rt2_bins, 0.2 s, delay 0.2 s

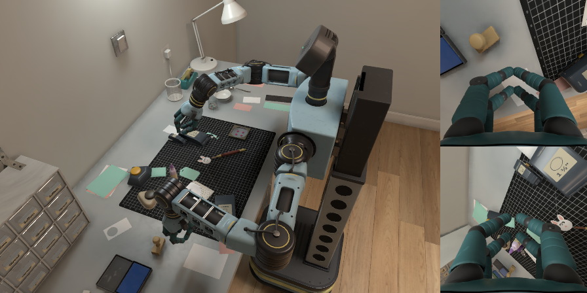R 544 70 910, 45 24 -86, -76 -41 -51, 6, tips 18 -11 131, 19 11 131, -19 12 131, -19 -12 131. L 350 470 838, 0 -1 -100, -43 -90 0, 0, tips 18 6 130, 19 -7 131, -19 -6 130, -19 7 130. Camera -6 890 1740, 30 -65 -70, -92 -38 -4

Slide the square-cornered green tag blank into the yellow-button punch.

0 128 128 128 128 128 128 241 128 128 128 128 128 128 128 128 128 128 128 128 128 128 128 128 128 128 255 128 128 128 128 128 128 128 128 128 128 128 128
